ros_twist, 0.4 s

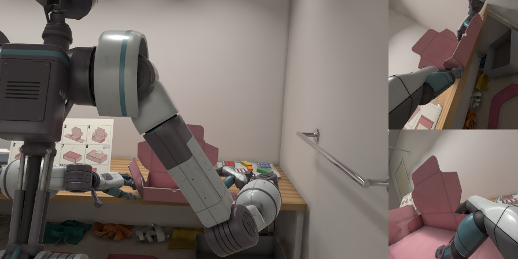R 562 -421 828, 3 86 -51, 89 21 40, 84, tips 36 7 153, 30 114 154, 6 109 154. L 439 -66 813, 60 15 -78, -66 65 -38, 28, tips 88 -108 107, 42 -152 140, 8 -162 148. Base. Camera -930 -379 1329, 98 1 -17, 2 -100 3

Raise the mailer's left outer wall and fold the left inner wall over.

right_twist: {linear: {x: 0.000, y: 0.000, z: 0.000}, angular: {x: 0.00, y: 0.00, z: 0.00}}
right_gripper: {position: 0.083}
right_thumb: {thumb_x: 0.000, thumb_y: 0.000, thumb_z: 0.000}
right_index: {index_x: 0.000, index_y: 0.000, index_z: 0.000}
right_middle: {middle_x: 0.000, middle_y: 0.000, middle_z: 0.000}
left_twist: {linear: {x: -0.022, y: -0.059, z: 0.012}, angular: {x: 0.02, y: -0.09, z: 0.43}}
left_gripper: {position: 0.028}
left_thumb: {thumb_x: 0.000, thumb_y: 0.000, thumb_z: 0.000}
left_index: {index_x: 0.003, index_y: -0.001, index_z: 0.001}
left_middle: {middle_x: 0.000, middle_y: 0.000, middle_z: 0.000}
cmd_vel: {linear: {x: 0.000, y: 0.000}, angular: {z: 0.000}}
